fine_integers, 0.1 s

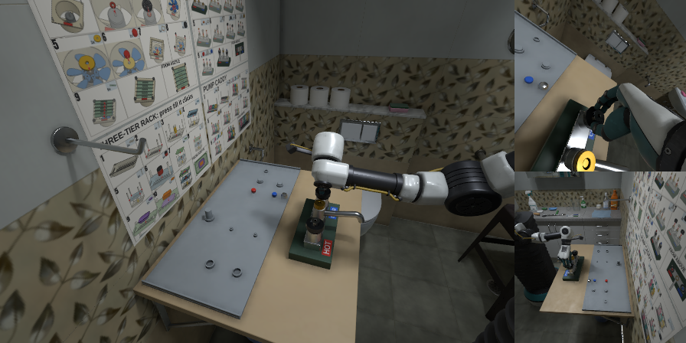R 455 -486 129, 0 0 -100, -35 -94 0, 25, tips 14 26 124, 23 67 126, 6 66 125, -10 42 57, -22 41 52. Base. Camera 594 201 638, 9 -83 -55, -100 -8 -3
45549,-48635,12885,-30886,5584,-46,2539,1438,2608,12425,2318,6676,12559,552,6620,12498,-976,4245,5728,-2190,4133,5213,0,0,0

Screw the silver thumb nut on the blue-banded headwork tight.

45487,-48658,12944,-31321,-1800,-22,2622,1450,2583,12429,2319,6746,12557,612,6691,12499,-977,3990,6226,-2089,3878,5657,-4,12,3
